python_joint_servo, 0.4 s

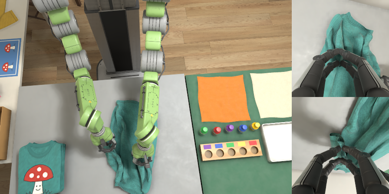R joints -13 3 36 73 147 110 50, 598 -71 69, 34 12 -93, -30 95 2, 0, tips 18 -4 148, 18 11 148, -18 5 147, -18 -4 147. L joints -10 15 46 39 33 -93 131, 676 75 68, 35 -14 -93, 3 -99 16, 0, tips 19 2 147, 18 -7 148, -18 -9 148, -18 7 148. Torso joints 704. Base. Camera 739 90 1179, -32 3 -95, 10 100 0
right.servo_j([-0.219, 0.058, 0.626, 1.266, 2.567, 1.924, 0.872])
right.gripper.move(0.000)
right.move_thumb(0.018, -0.004, 0.148)
right.move_index(0.018, 0.011, 0.148)
right.move_middle(-0.018, 0.005, 0.147)
right.move_ring(-0.018, -0.004, 0.147)
left.servo_j([-0.170, 0.258, 0.802, 0.679, 0.570, -1.629, 2.285])
left.gripper.move(0.000)
left.move_thumb(0.019, 0.002, 0.147)
left.move_index(0.018, -0.007, 0.148)
left.move_middle(-0.018, -0.009, 0.148)
left.move_ring(-0.018, 0.007, 0.148)
torso.move(0.704)
base.move(0.000, 0.000, 0.000)

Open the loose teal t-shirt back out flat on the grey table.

right.servo_j([-0.183, 0.108, 0.650, 1.244, 2.501, 2.015, 0.789])
right.move_thumb(0.018, 0.030, 0.124)
right.move_index(0.018, -0.036, 0.113)
right.move_middle(-0.018, -0.037, 0.113)
right.move_ring(-0.018, 0.039, 0.111)
left.servo_j([-0.147, 0.300, 0.806, 0.700, 0.587, -1.728, 2.317])
left.move_thumb(0.018, -0.030, 0.123)
left.move_index(0.018, 0.039, 0.111)
left.move_middle(-0.018, 0.036, 0.113)
left.move_ring(-0.018, -0.040, 0.111)
torso.move(0.706)
